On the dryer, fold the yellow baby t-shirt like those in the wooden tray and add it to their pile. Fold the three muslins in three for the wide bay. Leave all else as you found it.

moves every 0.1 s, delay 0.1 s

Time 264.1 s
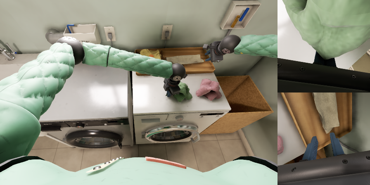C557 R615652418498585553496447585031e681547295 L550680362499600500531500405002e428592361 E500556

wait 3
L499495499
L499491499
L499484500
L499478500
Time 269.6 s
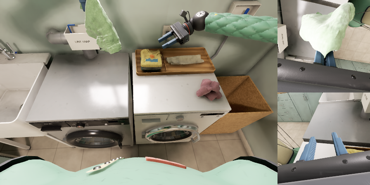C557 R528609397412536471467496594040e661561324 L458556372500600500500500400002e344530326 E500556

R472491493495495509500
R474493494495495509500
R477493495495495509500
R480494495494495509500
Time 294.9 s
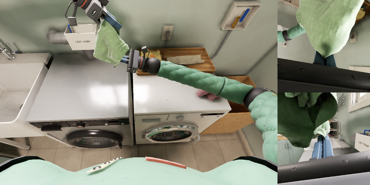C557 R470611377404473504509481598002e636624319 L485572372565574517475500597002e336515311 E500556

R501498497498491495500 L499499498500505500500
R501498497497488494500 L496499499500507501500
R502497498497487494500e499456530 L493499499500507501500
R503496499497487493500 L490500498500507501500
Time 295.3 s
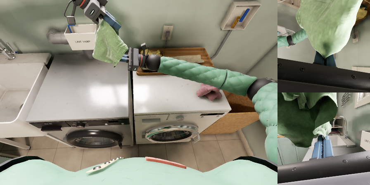C557 R469611376403478494497484599002e637614326 L484572372565575513480500598002e335517311 E500556

R504495499497487493500 L489500498500507501500
R504494499497487493500 L487500498500507501500
R504493498497487493500 L485500499500507501500
R504492498497487493500 L482501499500507501500e495509496
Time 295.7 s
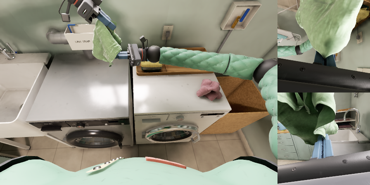C557 R471609376404488475476490597002e636593338 L478572372565576506492499600002e331523307 E500556

R504493498497487493500 L481501499500507501500
R504492497497487494500 L480500500500507501500
R504492497497488493500 L480501500500507501500
R504492497499491491500 L479500500500507501500
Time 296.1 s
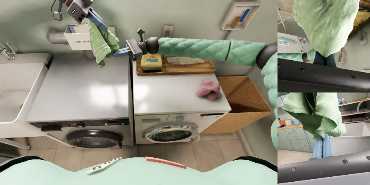C557 R472607375409495458458498591002e633581344 L469573373565576499502499600002e328526303 E500556

R504490498502494488500 L479501499500507501500
R505489497504496486500e493455513 L478501499500507501500
R506486497505497486500e493450512 L479500499500508501500
R506485498504497486500e491453510 L479500500500507501500e498505498
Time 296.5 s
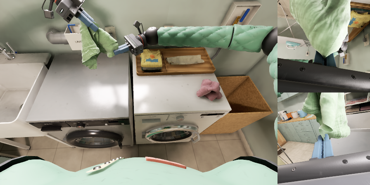C557 R474604375414511451451504587002e632563348 L460574373563577493512500599002e325530298 E500556

R506484498504496486500e489455509 L479500500500507501500e499504499
R505484498504496486500e487455508 L480500499500507502500e499504500
R506484498504496486500 L481500499500507502500e500504501
R506484498504496486500 L483500499500507501500e500502501
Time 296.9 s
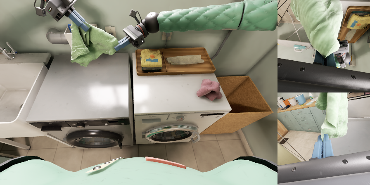C557 R476598375420531448448510585002e629543351 L451575373561578486522500598002e323531296 E500556

R506485498504496485500 L484500498500507501500e501504503
R505486498504497485500 L486499499501507501500e501502503
R504488499504497486500 L487499498501507501538e502504505
R503491498504499486500 L490499498e502502504
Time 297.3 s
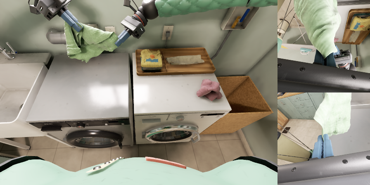C557 R477592374431549446447516583002e624524351 L444575373559579481532499595002e322532294 E500556

R503491499504502486500 L492498499500502500537e502501504
R502493498505503485500 L494497499
R502493498505503485500 L494497498500500501505
R501493498505503485500 L493497499
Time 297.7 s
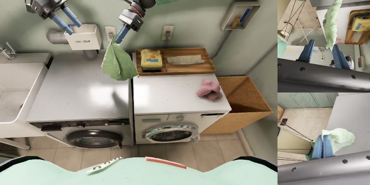C557 R478590374442565451453522585002e616506349 L440575373558579479535499594051e321533292 E500556

R501494498504503485500 L493497499500500500500
R500495498504503485500e466464497 L494498499504504499500
R501497499505503486500e466466496 L494500499509509499500
R500496498505504488500 L494501498511511499500
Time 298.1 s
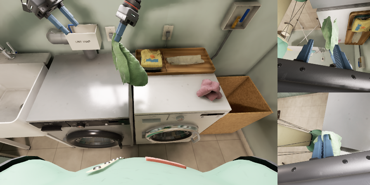C557 R478588374455579458462526589002e605489346 L437575374558579480538496592050e320534290 E500556

R499497498505504491500 L494502498511511499500
R498497498506504492500 L495504497511511499500
R498498498506504493500 L495505497511511499497
R497497497506505493500 L494507496511511499500
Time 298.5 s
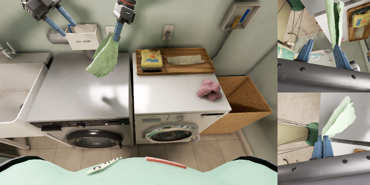C557 R477587374465587466471524593002e597478342 L434577373556581483552481583050e319536287 E500556

R497497497506505492500 L493508496511511499500
R496498497506505492500 L493508496512510499500
R495498497506504493500 L493508495511510499500
R496498497505504493500 L494510495511511499500
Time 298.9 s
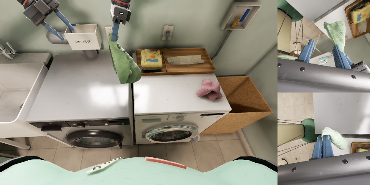C557 R475587374471592475479519596002e589469339 L431580372555582488562469572047e317538284 E500556

R497497497506505492500e463482490 L496511495511511499500
R498498497506505492500 L496511495511511499500e498505495
R497498497506505492500 L496511494511511499500
R497498498506505492500 L497511494511511499500
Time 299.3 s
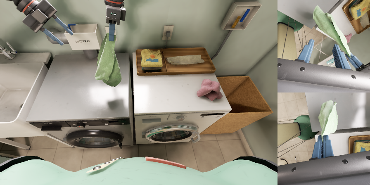C557 R473587373482597485488513598002e574457331 L428586371555583492573456553047e315541278 E500556

R498498498506504492500 L497512494511511499500
R499497498505504493500 L498511495511511498500
R500498499505505493500e472496494 L499511495511510498497
R501499499506505492500e477500498 L500512494511511499500
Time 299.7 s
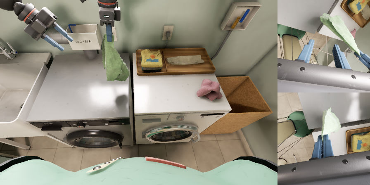C557 R472586373492599493496506600002e562451325 L427591369557582497578447533047e314544274 E500556

R502498499506504493500e482503502 L501511494511511500500
R502498500504503496500 L501512495513510501500
L502513495515510501500
L502516494516510502500
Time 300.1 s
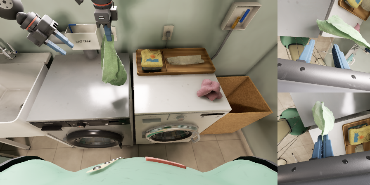C557 R473586373500600500501500600002e558449324 L427597367557582503582443511044e313546270 E500556

L502517493516510502500
L502519492516510502497
L502520491516510502500
L502521491515510503500
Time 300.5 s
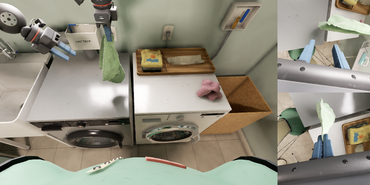C557 R472586373500600500501500600002e558449324 L427605365556582514583446486044e311549264 E500556

L502521492516510503500
L503521491516510502500
L503522491516510502500
L504522491516510502500
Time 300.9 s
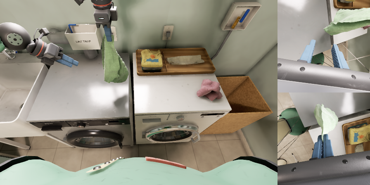C557 R472586373500600500501500600002e558449324 L428613362556580523581453465041e310551260 E500556

L503521491516510502497
L503518492516509502500
L503517492515509502500
L504516493515510502500
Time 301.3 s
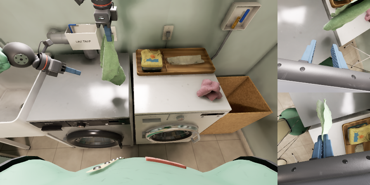C557 R472586373500600500501500600002e558449324 L429624359558574534575468442038e309554254 E500556

L503515494516510503500
L503512494516510503500
L503508495516510502500
L503505497516510502497
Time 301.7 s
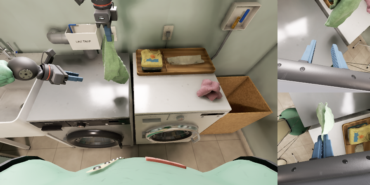C557 R472586373500600500501500600002e558449324 L429630357561568541566485426038e309555251 E500556

L503502498515509502500
L503500498510506501500
hold
hold
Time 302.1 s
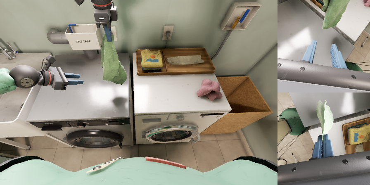C557 R472586374500600500501500600002e558450324 L430631357565561545557500418035e309555250 E500556

hold
hold
hold
hold
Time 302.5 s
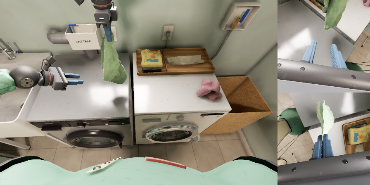C557 R472586374500600500501500600002e558450324 L430631357565561545557500418035e309555249 E500556

hold
L503499499
hold
hold
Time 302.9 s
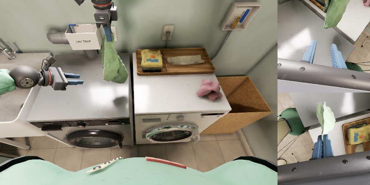C557 R472586374500600500501500600002e558449324 L430631357565561545557500418035e309555250 E500556

hold
hold
hold
hold
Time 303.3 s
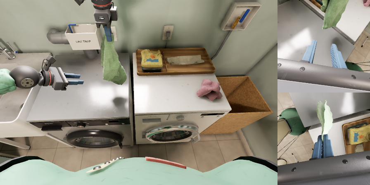C557 R472586374500600500501500600002e558449324 L430631357565561545557500418035e309555250 E500556

hold
hold
hold
hold
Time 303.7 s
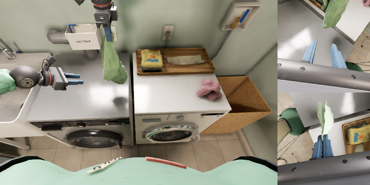C557 R472586374500600500501500600002e558449324 L430631357565561545557500418035e309555250 E500556

hold
hold
R501498498500495500500
R501498498500490500500
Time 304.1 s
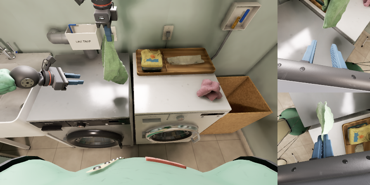C557 R472586373500600500498500600002e558450325 L430631357565561545557500418035e309555250 E500556

R502499499500487500500
R502499499500485500500
R501498499500483500500
R501498499500482500500
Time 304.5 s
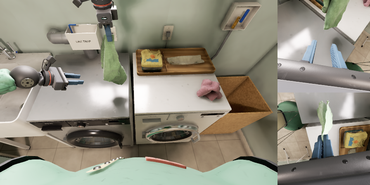C557 R472586373500600500477500597002e563453328 L430631357565561545557500418035e309555250 E500556

R502499498500482500500
R501498498500481501500e506514513
R501498499500481500500
R501499499500481500500
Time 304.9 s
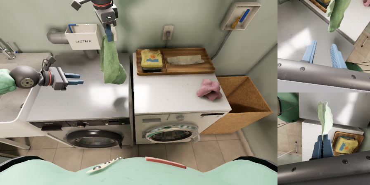C557 R472586373500600500452500588002e567456331 L430631357565561545557500418035e308555250 E500556

R501499499500480500500
R502499499500481500500
R502499499500481500500
R501498498500482501500e503514512
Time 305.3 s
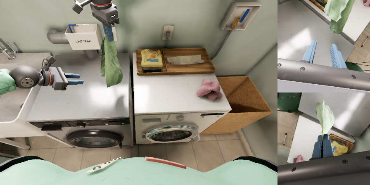C557 R472586373500600500432501574002e571460334 L430631357565561545557500418035e309555250 E500556

R501498498500483501500
R501498498500485500500
R501499498500486500500
R501499499500488500500
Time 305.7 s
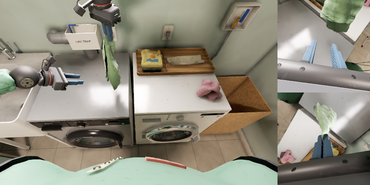C557 R472586373500600500415500553002e575464338 L430631357565561545557500418035e308555250 E500556

R501499499500493500500
hold
hold
hold
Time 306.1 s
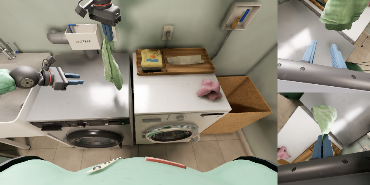C557 R472586373500600499412500548002e576465338 L430631357565561545557500418035e308555249 E500556

hold
hold
hold
hold
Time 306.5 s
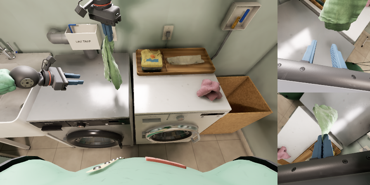C557 R472586373500600499412500548002e576465339 L430631357565561545557500418035e308555250 E500556

hold
hold
hold
hold
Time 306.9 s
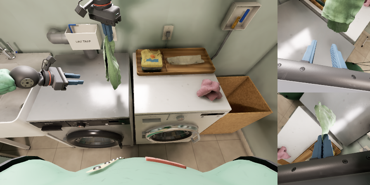C557 R472586373500600499412500548002e576465338 L430631357565561545557500418035e308555250 E500556

hold
hold
hold
hold
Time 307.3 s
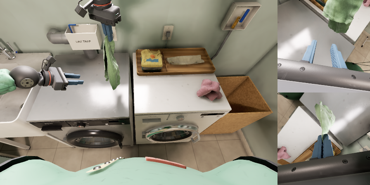C557 R472586373500600499412500548002e576465338 L430631357565561545557500418035e308555250 E500556

hold
hold
hold
hold
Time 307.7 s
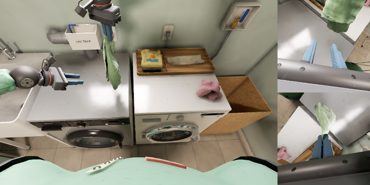C557 R472586373500600499412500548002e576465338 L430631357565561545557500418035e308555250 E500556

hold
hold
hold
hold
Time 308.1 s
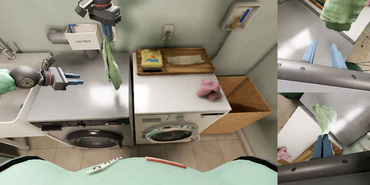C557 R472586373500600499412500548002e576465338 L430631357565561545557500418035e308555250 E500556

hold
hold
hold
hold
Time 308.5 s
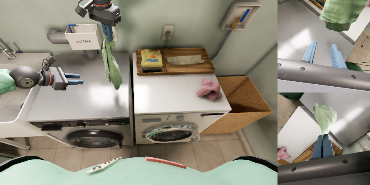C557 R472586373500600499412500548002e576465338 L430631357565561545557500418035e308555250 E500556

hold
hold
hold
hold
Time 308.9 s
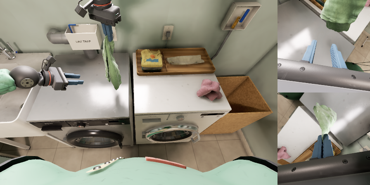C557 R472586373500600499412500548002e576465338 L430631357565561545557500418035e308555250 E500556

hold
hold
hold
hold
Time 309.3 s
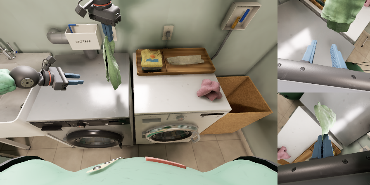C557 R472586373500600499412500548002e576465338 L430631357565561545557500418035e308555250 E500556

hold
hold
hold
hold
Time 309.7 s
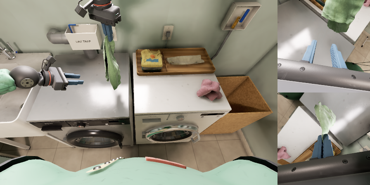C557 R472586373500600499412500548002e576465338 L430631357565561545557500418035e308555250 E500556

hold
hold
R502498499500503500500 L503498499
R502498499500506500500 L503498500501499501500
R501499499500509500500 L505497501502498501500
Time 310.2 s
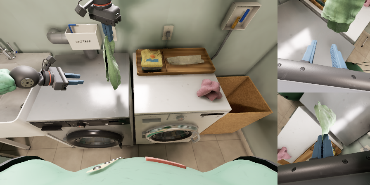C557 R472586373500600499414501552002e575465338 L430631357564561546558501418035e308555250 E500556

R501499498500510500500e488499500 L506497501502498500500
R501499498500512500500 L508497502502498500500
R501498498500512500500 L508497503502498500500
R501498499501513500500 L510497504502498501500e501500516
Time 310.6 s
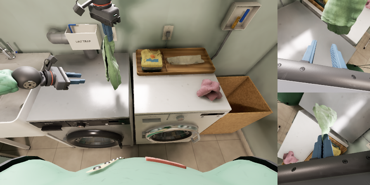C557 R472586373500600499424501565002e573462336 L432630358563560549560503420035e309556252 E500556

R502498499501513500500 L511498504502498501500
R502499499500514500500 L512497505502498501500
R502499499500514500500 L512497504502498500500
R501498499500514500500 L512497505502498500500
